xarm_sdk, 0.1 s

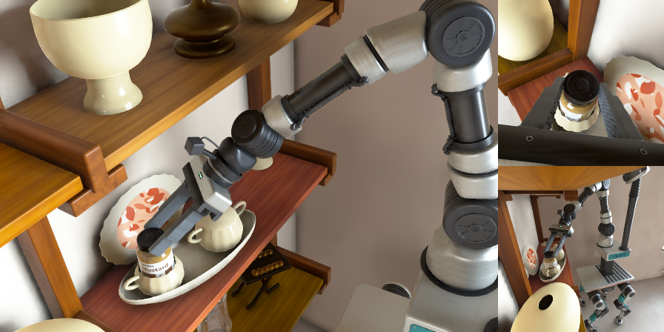R 529 324 1189, 54 55 -64, 72 -69 1, 53. Camera 12 817 1826, 42 -70 -58, -87 -48 -6
arm.set_servo_cartesian([528.5, 324.3, 1188.8, 179.4, -50.1, 46.5])
arm.set_gripper_position(355)

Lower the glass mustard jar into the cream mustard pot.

arm.set_servo_cartesian([527.6, 323.9, 1170.8, 179.5, -50.2, 46.5])
arm.set_gripper_position(316)
